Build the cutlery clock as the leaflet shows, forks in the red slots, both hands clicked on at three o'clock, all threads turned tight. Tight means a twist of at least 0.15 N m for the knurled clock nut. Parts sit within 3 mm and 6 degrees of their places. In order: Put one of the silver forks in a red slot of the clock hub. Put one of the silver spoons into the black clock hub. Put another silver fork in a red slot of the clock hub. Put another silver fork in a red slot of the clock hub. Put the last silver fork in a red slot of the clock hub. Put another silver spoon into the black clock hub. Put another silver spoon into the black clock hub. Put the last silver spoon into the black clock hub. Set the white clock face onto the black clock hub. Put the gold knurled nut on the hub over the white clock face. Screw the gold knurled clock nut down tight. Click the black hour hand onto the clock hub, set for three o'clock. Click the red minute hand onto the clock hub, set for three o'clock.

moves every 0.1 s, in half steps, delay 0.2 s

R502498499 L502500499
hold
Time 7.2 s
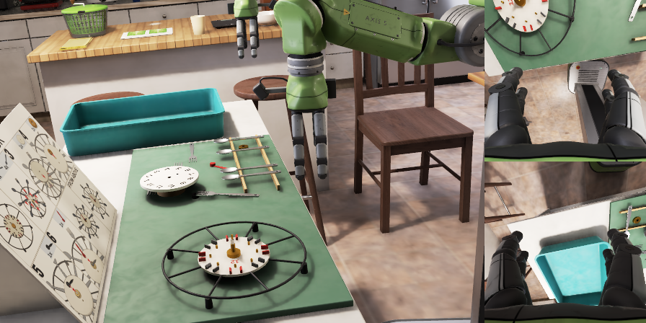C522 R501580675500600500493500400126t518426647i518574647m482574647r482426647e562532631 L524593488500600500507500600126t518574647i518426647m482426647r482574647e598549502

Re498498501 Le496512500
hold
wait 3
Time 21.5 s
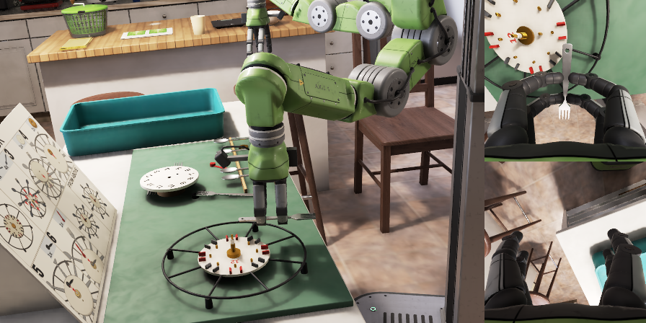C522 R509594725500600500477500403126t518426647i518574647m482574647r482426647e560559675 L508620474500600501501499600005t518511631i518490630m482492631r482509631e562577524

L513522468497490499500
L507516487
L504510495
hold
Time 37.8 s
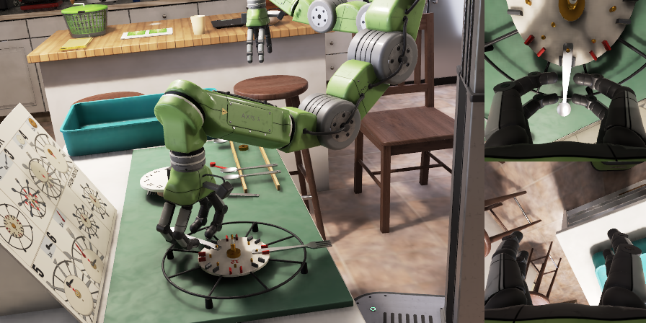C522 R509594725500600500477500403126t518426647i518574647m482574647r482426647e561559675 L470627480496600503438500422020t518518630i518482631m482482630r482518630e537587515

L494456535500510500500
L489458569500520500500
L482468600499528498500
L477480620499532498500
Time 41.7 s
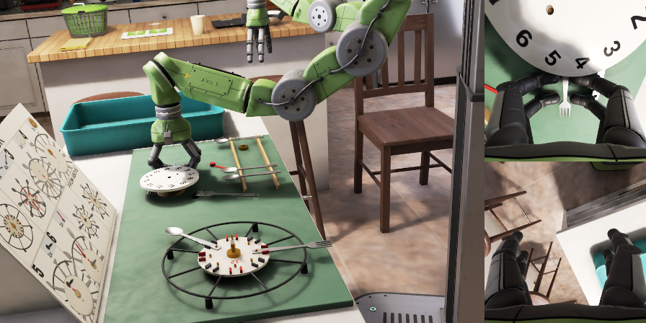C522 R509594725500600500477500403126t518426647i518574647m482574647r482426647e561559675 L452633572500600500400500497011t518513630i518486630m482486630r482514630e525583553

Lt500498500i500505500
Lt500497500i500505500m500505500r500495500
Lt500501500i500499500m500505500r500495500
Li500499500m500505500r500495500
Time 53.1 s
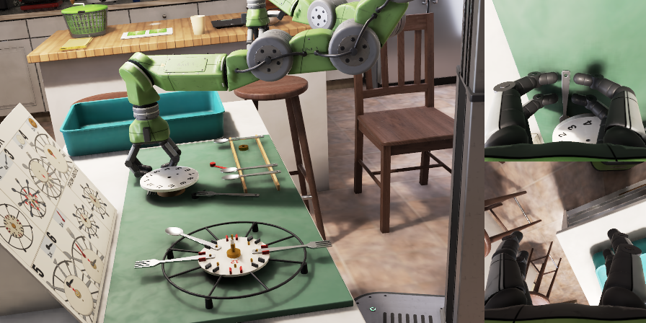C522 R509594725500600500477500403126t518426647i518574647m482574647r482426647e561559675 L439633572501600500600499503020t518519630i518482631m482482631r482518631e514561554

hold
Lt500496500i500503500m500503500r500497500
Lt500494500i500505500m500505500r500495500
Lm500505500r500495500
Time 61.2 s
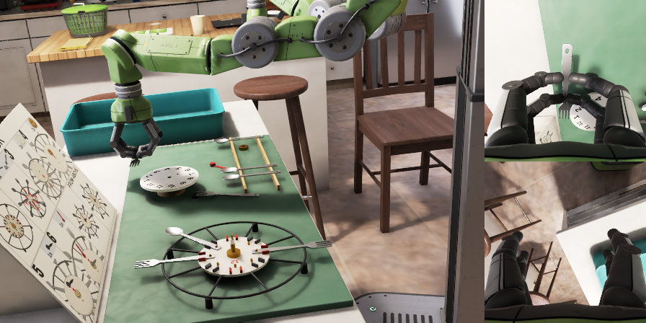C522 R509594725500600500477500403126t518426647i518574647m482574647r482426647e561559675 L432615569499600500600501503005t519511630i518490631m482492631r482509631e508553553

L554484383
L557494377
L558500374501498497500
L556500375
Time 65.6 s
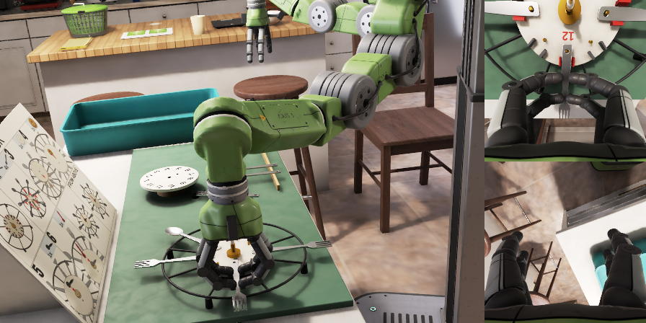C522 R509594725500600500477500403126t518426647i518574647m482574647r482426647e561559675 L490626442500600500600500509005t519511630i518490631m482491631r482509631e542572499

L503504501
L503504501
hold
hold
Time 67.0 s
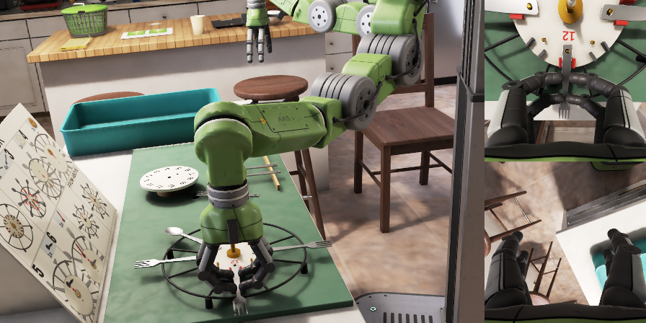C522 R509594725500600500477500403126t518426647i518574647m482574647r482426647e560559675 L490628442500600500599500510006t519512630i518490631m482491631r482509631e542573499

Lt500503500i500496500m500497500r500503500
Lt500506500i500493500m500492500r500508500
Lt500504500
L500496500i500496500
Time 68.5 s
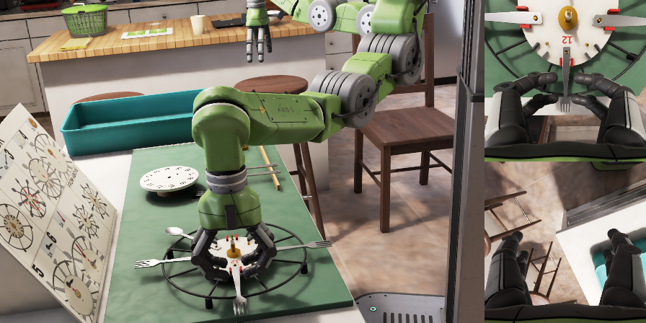C522 R509594725500600500477500403126t518426647i518574647m482574647r482426647e561559675 L490620446500600500600500503021t519518630i518482631m482482631r482518631e542571501

L493480628499570498500
L492490635500574500500
L492498635500576500500
L492500635500576500500
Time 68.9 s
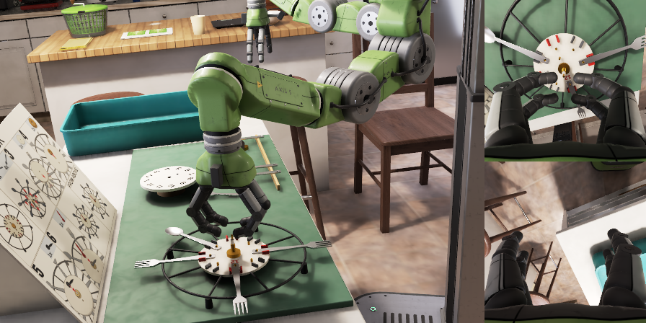C522 R509594725500600500477500403126t518426647i518574647m482574647r482426647e561559675 L488615469499600497591500459021t519518630i518482631m482482631r482518631e547575515

L492500635500576500500
L492502635501576502500
L492502635501578502500
L490504636501576502500
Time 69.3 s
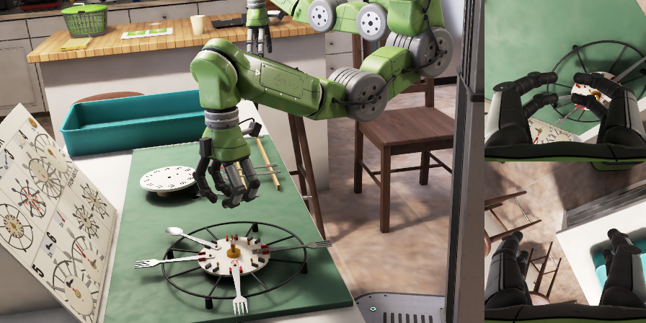C522 R509594725500600500477500403126t518426647i518574647m482574647r482426647e561559675 L486614497497600497558499418021t519518630i518482631m482482631r482518631e554579528

L490510632503574501500
L493518624503570501500
L495530602503560501500
L497540576503544501500
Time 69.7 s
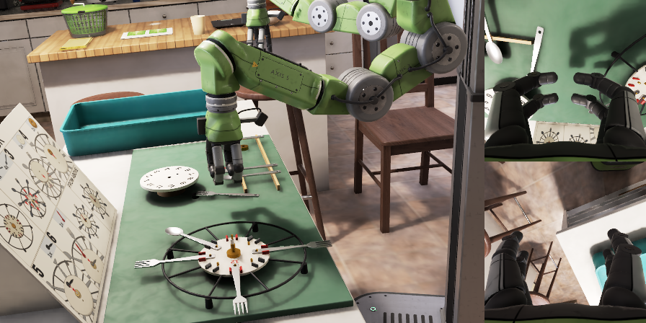C522 R509594725500600500477500403126t518426647i518574647m482574647r482426647e561559675 L484616523494600499509499400021t519518630i518482631m482482631r482518631e558581536

L498538544503526501500
L500530518
L501516502
L502506499
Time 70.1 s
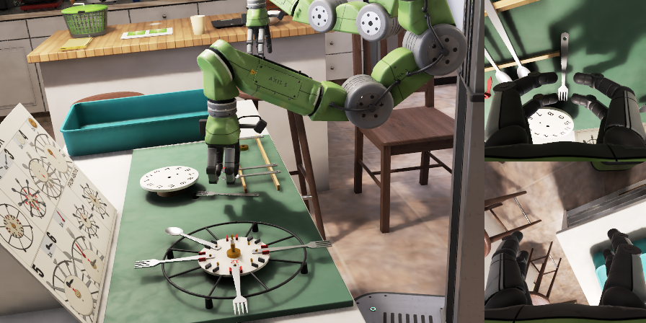C522 R509594725500600500477500403126t518426647i518574647m482574647r482426647e561559675 L483623534494600501488500401021t519518630i518482631m482482631r482518631e559586538

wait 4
L501500497
hold
hold
L502500499
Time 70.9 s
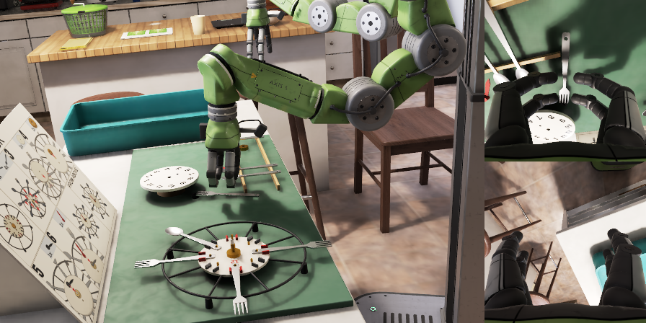C522 R509594725500600500477500403126t518426647i518574647m482574647r482426647e561559675 L483624534494600501488500401021t519518630i518482631m482482631r482518631e559587538

hold
L502502499
L500508500498502496500
L496518502498502492500
L494530501498502492500
L496536500499500494500
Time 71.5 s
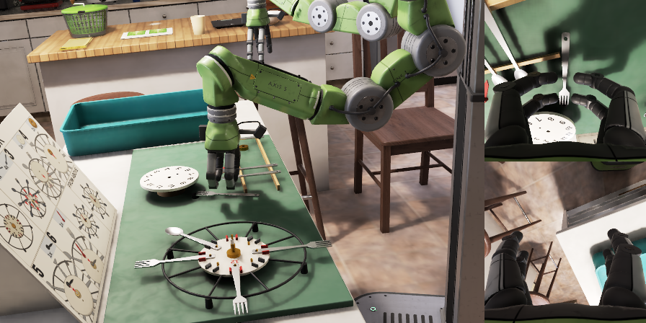C522 R509594725500600500477500403126t518426647i518574647m482574647r482426647e561559675 L482626534497600500487500401021t519518630i518482631m482482631r482518631e558587538

L500532500
L502520499
hold
hold
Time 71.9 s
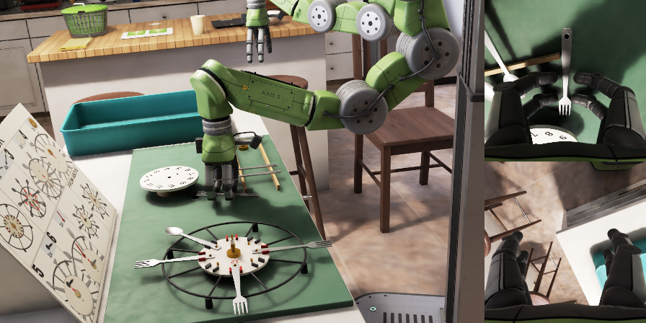C522 R509594725500600500477500403126t518426647i518574647m482574647r482426647e561559675 L482633535500600500487500401021t519518630i518482631m482482631r482518631e557589538

L502500499
hold
L501498497
L501492497
L502482499
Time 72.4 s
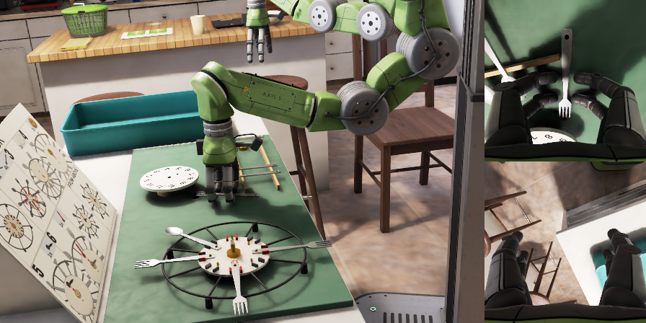C522 R509594725500600500477500403126t518426647i518574647m482574647r482426647e561559675 L482633535499600500487500401021t519518630i518482631m482482631r482518631e557589538

L502470499
L502462499
L502466499
L502476499
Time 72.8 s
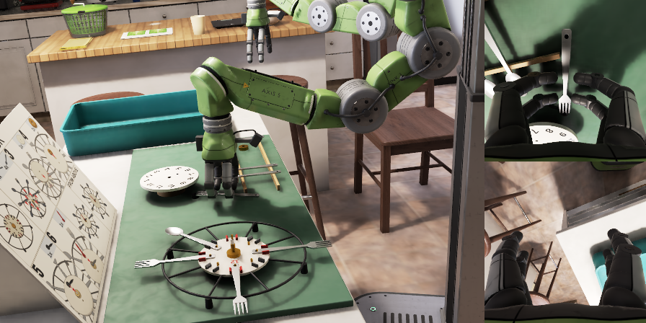C522 R509594725500600500477500403126t518426647i518574647m482574647r482426647e561559675 L482629535499600500487500401021t519518630i518482631m482482631r482518631e556586538

hold
L502496499
hold
hold
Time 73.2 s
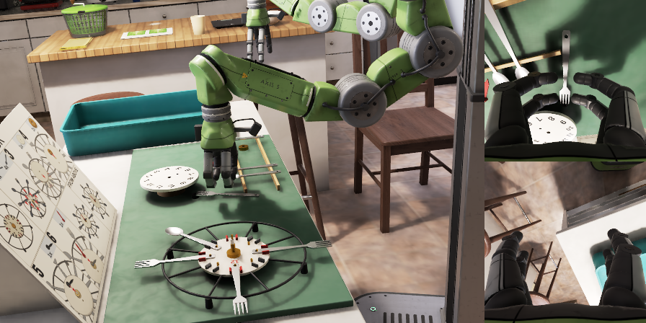C522 R509594725500600500477500403126t518426647i518574647m482574647r482426647e561559675 L482624535499600500487500401021t519518630i518482631m482482631r482518631e556584538

L505506497502500504500
L508516498502500508500
L508528498502500508500
L505532497501500506500
L504528498
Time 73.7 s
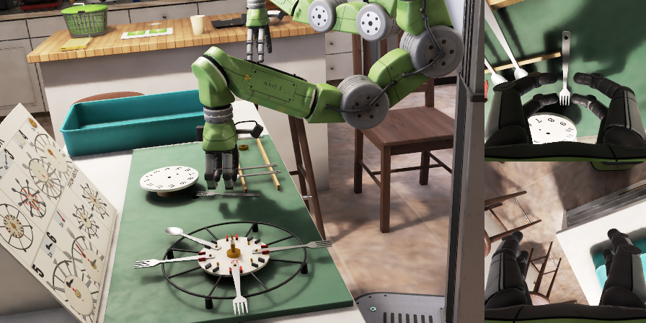C522 R509594725500600500477500403126t518426647i518574647m482574647r482426647e561559675 L483627535496600501487500401021t519518630i518482631m482482631r482518631e559588538

L502518499
hold
hold
hold
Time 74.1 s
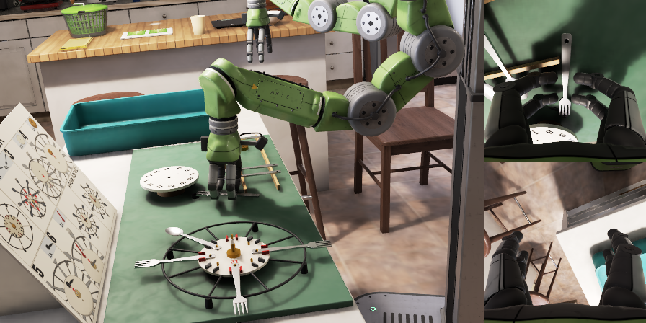C522 R509594725500600500477500403126t518426647i518574647m482574647r482426647e561559675 L483632535495600501487500401021t519518630i518482631m482482631r482518631e561590538

hold
Lt500497500i500503500m500503500r500497500
Lt500495500i500505500m500505500r500495500
Li500505500m500505500r500495500
Lt500496500i500505500m500505500r500494500
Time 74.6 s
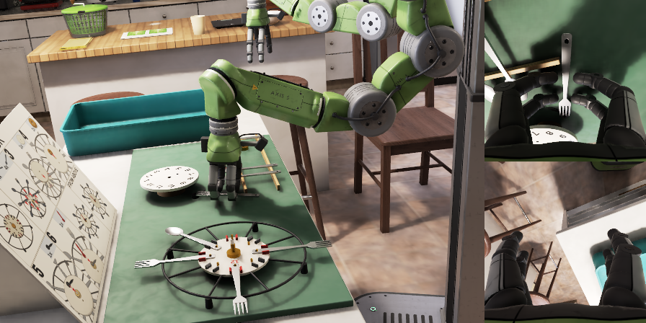C522 R509594725500600500477500403126t518426647i518574647m482574647r482426647e561559675 L483632535494600501487500401016t519516630i518484631m482484631r482515631e561590538

Lt500497500i500505500m500505500r500494500
Lt500497500i500505500m500505500r500494500
Lt500497500i500505500m500505500r500494500
Lt500496500i500501500m500505500r500499499
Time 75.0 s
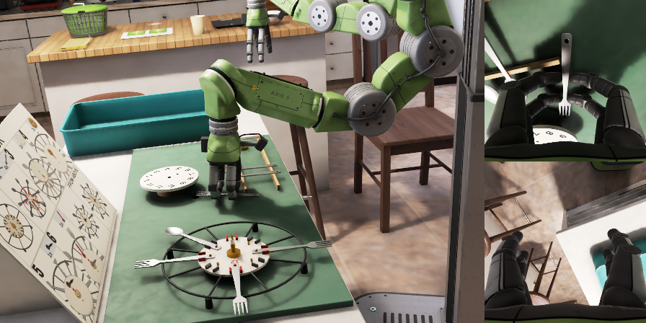C522 R509594725500600500477500403126t518426647i518574647m482574647r482426647e561559675 L483632535494600501487500401006t519511630i518489631m482490631r482509631e561590538

Lt500501500i500501499m500501499r500498499
Lt500498498i500506496m500506496r500493496
Lt500495496i500510494m500510493r500489493
Lt500492495i500513492m500513491r500486491
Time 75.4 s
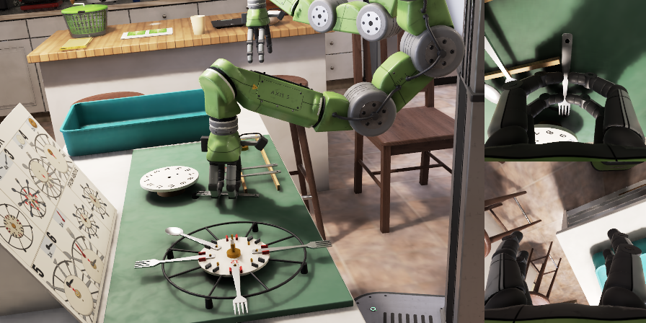C522 R509594725500600500477500403126t518426647i518574647m482574647r482426647e561559675 L483632535494600501487500401004t519511631i518490631m482491631r482508631e561590538

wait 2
L502486499
L501470497501502502500
L502452495501504502500
L502444487500510500500
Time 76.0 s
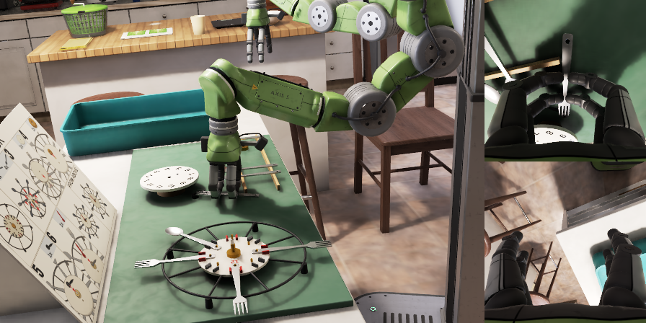C522 R509594725500600500477500403126t518426647i518574647m482574647r482426647e561559675 L483630535494600501487500401004t519511631i518490631m482491631r482508631e560589538

L505450461499532498500
L506466429498560496500
L508480399498586496500
L508490383497602495500
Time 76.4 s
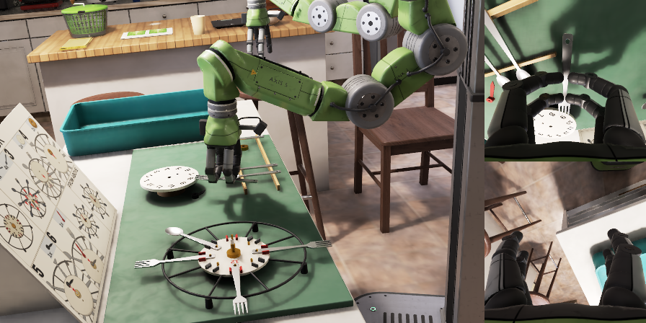C522 R509594725500600500477500403126t518426647i518574647m482574647r482426647e561559675 L483620529494600502472500404004t519510631i518490631m482491631r482508631e558584536

L511498375495608496500
L511504379495606498500
L510510395496592500500
L508516417496574500500
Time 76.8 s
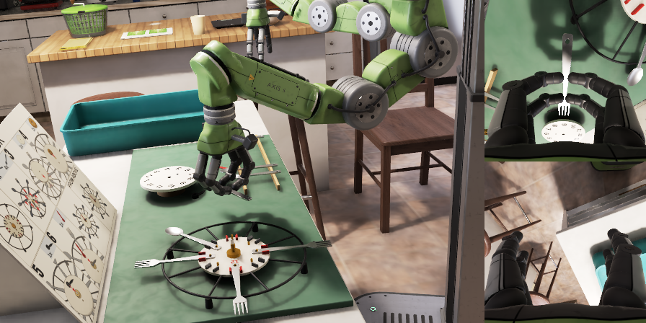C522 R509594725500600500477500403126t518426647i518574647m482574647r482426647e561559675 L485619506499600503416501446004t519510631i518490631m482491631r482508631e552584529

L506522447496548500500
L504526473496524500500
L503520492
L502512499
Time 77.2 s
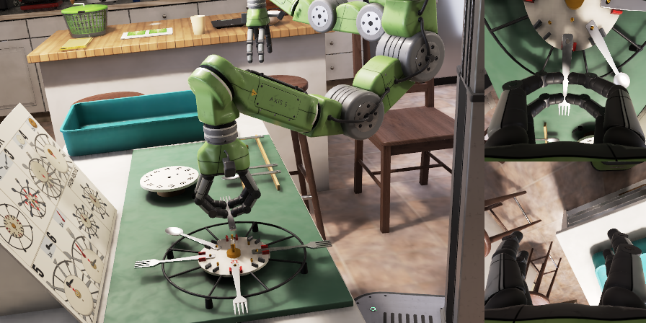C522 R509594725500600500477500403126t518426647i518574647m482574647r482426647e561559675 L486623491500600501401500489004t519510631i518490631m482491631r482508631e550588524

hold
L503502501500500500500
hold
hold
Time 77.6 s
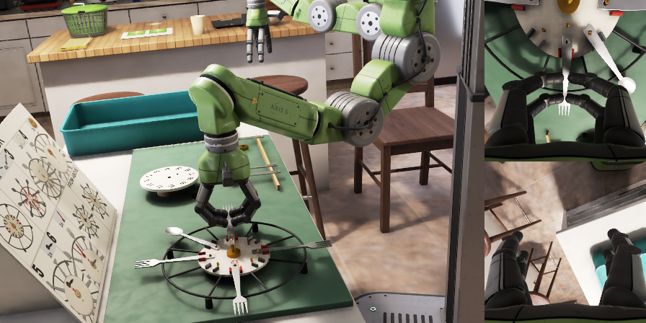C522 R509594725500600500477500403126t518426647i518574647m482574647r482426647e561559675 L486625490500600500400500490004t519510631i518490631m482491631r482508631e550590524

hold
L502500499
L503504501
L503506501
L503506501
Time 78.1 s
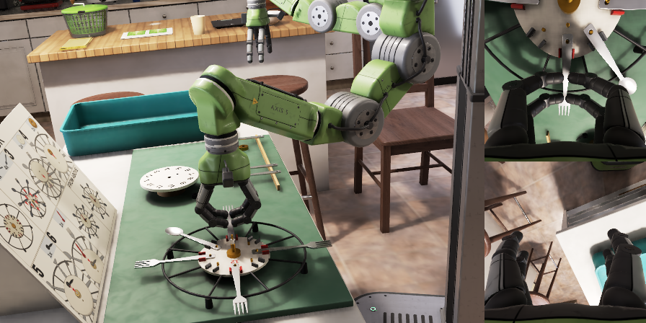C522 R509594725500600500477500403126t518426647i518574647m482574647r482426647e561559675 L486626491500600500400500490004t519510631i518490631m482491631r482508631e550590524

Re498502501 L502506499e501494502
L502506499
L502504499
L503506501
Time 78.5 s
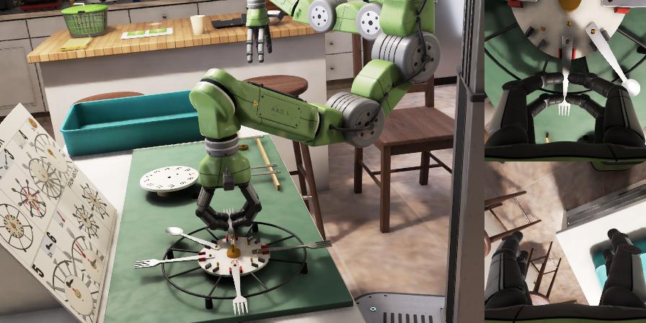C522 R509594725500600500477500403126t518426647i518574647m482574647r482426647e561559675 L486627491500600500400500490004t519510631i518490631m482491631r482508631e551590525

hold
hold
L502500499500498500500t500494496i500510494m500510494r500489494
Lt500498499i500504498m500504498r500496498
Lt500501500i500499500m500499500r500501500
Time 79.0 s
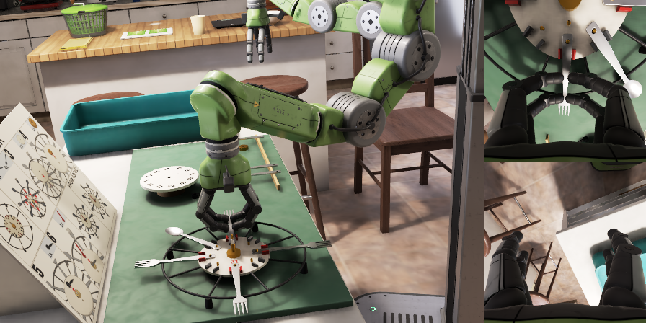C522 R509594725500600500477500403126t518426647i518574647m482574647r482426647e561559675 L486628491500600500400500490004t519510630i518490631m482491631r482508631e551590525

Lt500502500
Lt500503500i500497500m500498500r500503500
Lt500503500i500497500m500497500r500503500
L502498499t500505500i500494500m500492500r500508500
Lt500505500i500494500m500490500r500508500
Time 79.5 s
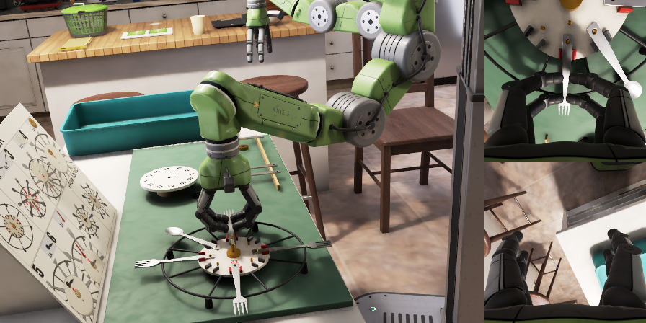C522 R509594725500600500477500403126t518426647i518574647m482574647r482426647e561559675 L486628491500600500401500490008t519513631i518489631m482490631r482510631e551590525

Lm500493500
Lm500497500
Lt500499500i500501500m500501500r500500499
L500492500t499500500i500499500m500501500r500501500
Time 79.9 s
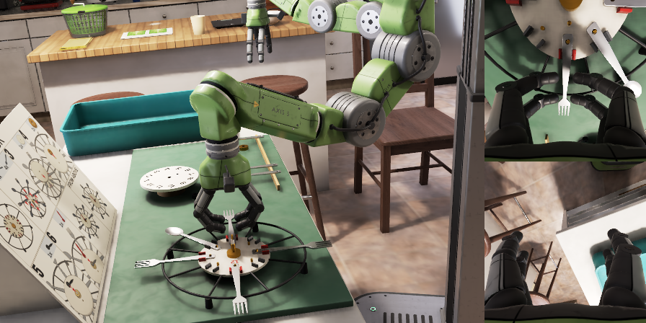C522 R509594725500600500477500403126t518426647i518574647m482574647r482426647e561559675 L486628491500600500401500490020t519518631i518482631m482481631r482518631e551590525

L501480502500498500500t500501500
L499464514500488500500t500501500
L495454534500472500500
L492454565500448500500
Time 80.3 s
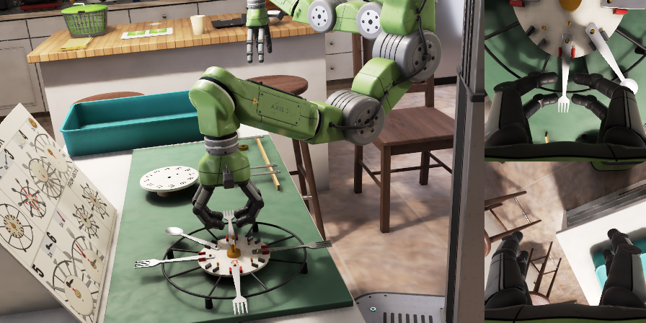C522 R509594725500600500477500403126t518426647i518574647m482574647r482426647e561559675 L486624492500600500401500486021t518519631i518482631m482482631r482518631e551588525

L491464595502426499500
L500478615502412499500
L509488624501406502500
L522496624501406502500
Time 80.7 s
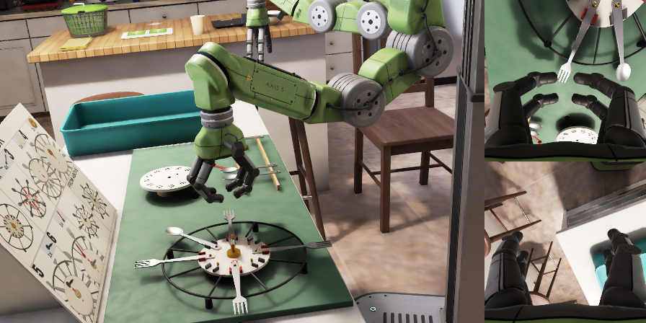C522 R509594725500600500477500403126t518426647i518574647m482574647r482426647e561559675 L484617509500600500418500443021t518519631i518482631m482482631r482518631e554580531

L533502623503410501500
L542506618502416499500
L540508594502432499500e542494516
L524506550502462499500
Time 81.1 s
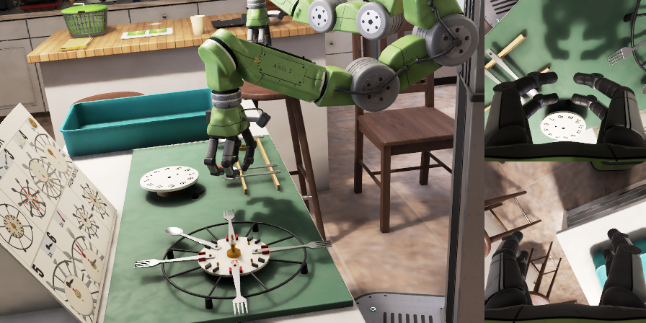C522 R509594725500600500477500403126t518426647i518574647m482574647r482426647e561559675 L490617535499600499468499405021t518519631i518481631m482482631r482518631e565575538

hold
hold
hold
hold
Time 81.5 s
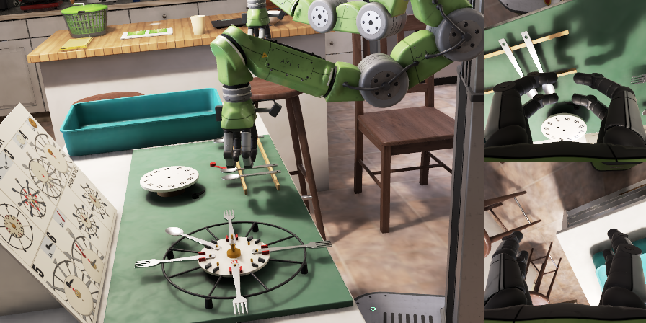C522 R509594725500600500477500403126t518426647i518574647m482574647r482426647e560559675 L493617541500600499484499401021t518519631i518481631m482482631r482518631e567575539

hold
Le496516500
hold
L502498499
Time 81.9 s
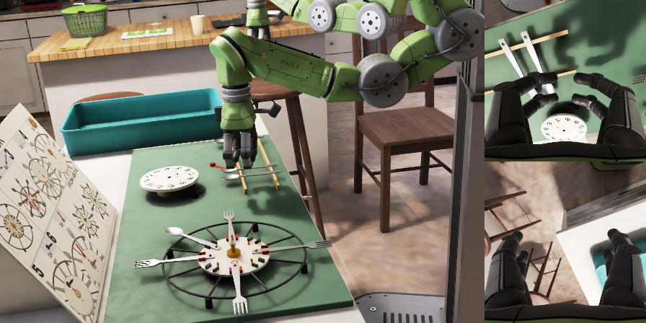C522 R509594725500600500477500403126t518426647i518574647m482574647r482426647e561559675 L493617541500600500484500401021t518519631i518481631m482482631r482518631e567576539

L505494506502496499500
L512494514502490499500
L520494530501478502500
L529498546501466502500
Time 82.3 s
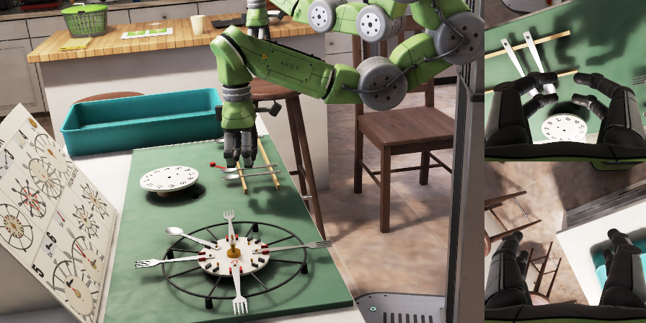C522 R509594725500600500477500403126t518426647i518574647m482574647r482426647e560559675 L494617543500600500487500401021t518519631i518481631m482482631r482518631e568576539

L502500499500500500500
hold
R499500498
R499500498
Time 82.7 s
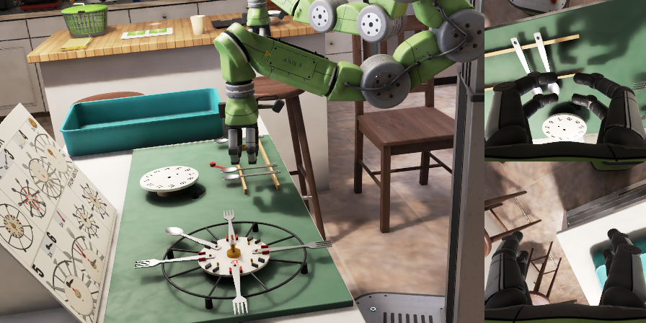C522 R510594725500600500477500403126t518426647i518574647m482574647r482426647e561559675 L495616544500600500492500400021t518519631i518481631m482482631r482518631e569576540

hold
hold
L499498498 B499500500
L496498500 B497500500
L489498501 B494500500
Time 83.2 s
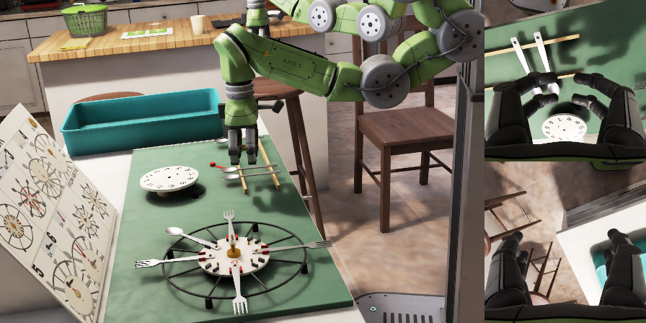C522 R509594725500600500477500403126t518426647i518574647m482574647r482426647e561559675 L495616544500600500491500400021t518519631i518481631m482482631r482518631e568576540

L485498501 B491500500
L481498503 B488500500
L478498505 B486500500
L475498504 B485500500
